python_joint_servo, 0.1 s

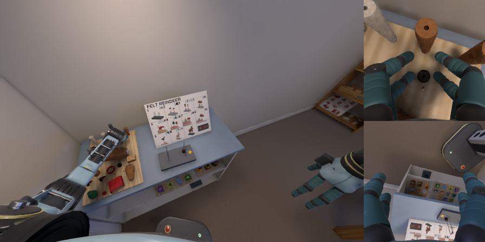R joints 123 108 -117 135 -93 100 75, 303 -380 305, 0 1 -100, -71 71 1, 112, tips 19 -66 131, 19 66 131, -19 66 131, -19 -66 131. L joints 14 34 -15 69 3 -57 152, 536 502 41, 40 47 -79, 75 -66 -1, 30, tips 19 23 131, 19 -23 131, -19 -23 131, -19 23 131. Torso joints 787. Base. Camera 131 11 727, 67 10 -73, 14 -99 0
right.servo_j([2.149, 1.883, -2.035, 2.364, -1.619, 1.751, 1.304])
right.gripper.move(0.112)
right.move_thumb(0.019, -0.066, 0.131)
right.move_index(0.019, 0.066, 0.131)
right.move_middle(-0.019, 0.066, 0.131)
right.move_ring(-0.019, -0.066, 0.131)
left.servo_j([0.244, 0.589, -0.253, 1.207, 0.048, -0.991, 2.652])
left.gripper.move(0.030)
left.move_thumb(0.019, 0.023, 0.131)
left.move_index(0.019, -0.023, 0.131)
left.move_middle(-0.019, -0.023, 0.131)
left.move_ring(-0.019, 0.023, 0.131)
torso.move(0.787)
base.move(0.000, 0.000, 0.000)

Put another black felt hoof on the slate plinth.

right.servo_j([2.149, 1.884, -2.034, 2.365, -1.619, 1.752, 1.304])
left.servo_j([0.243, 0.583, -0.255, 1.193, 0.040, -0.977, 2.657])
